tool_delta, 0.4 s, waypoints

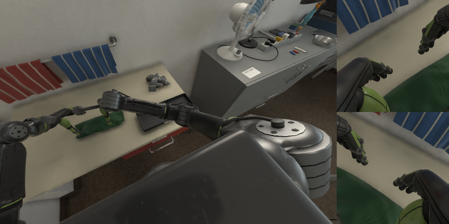R -319 493 298, -27 95 -13, -54 -4 84, 96, tips 15 -12 123, 21 106 124, 4 107 125, -13 107 122, -28 105 102. L -427 491 252, 27 96 11, 23 4 -97, 96, tips 15 12 123, 21 -106 124, 4 -106 125, -13 -107 122, -28 -104 102. Base. Head -26 57. Camera 1348, 0 84 54, 100 0 0

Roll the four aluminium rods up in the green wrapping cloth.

R496501507499499500499t500501500i500500500m500500499r500500500l500500500 L500498508501499499500t500500500i500500500m500500500r500500500l500500500 B500500500
